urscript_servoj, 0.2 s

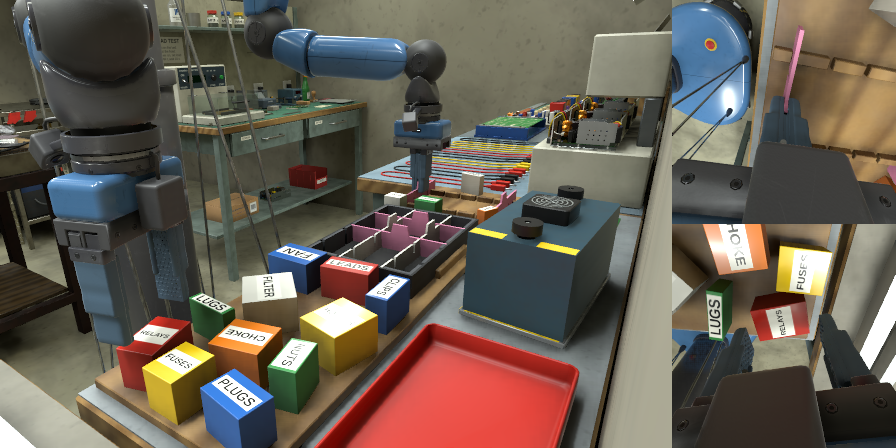R joints 26 -6 99 0 -93 -40, 366 -355 82, 0 0 -100, 24 -97 0, 64. L joints 8 -10 96 0 -86 79, 367 257 42, 0 0 -100, 100 -4 0, 2. Torso joints 845. Base. Camera 699 -567 281, -51 79 -34, 85 53 -3
servoj([0.4547, -0.1075, 1.7343, 0.0013, -1.6242, -0.7013]) # right
rq_move(81) # right
servoj([0.1446, -0.1702, 1.6691, 0.0021, -1.4965, 1.3856]) # left
rq_move(249) # left
set_torso([0.845])
set_base([0.000, 0.000, 0.0000])

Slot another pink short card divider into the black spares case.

servoj([0.1443, -0.1735, 1.6966, 0.0019, -1.5210, 1.3862]) # left
rq_move(254) # left
set_base([0.000, 0.000, -0.0001])
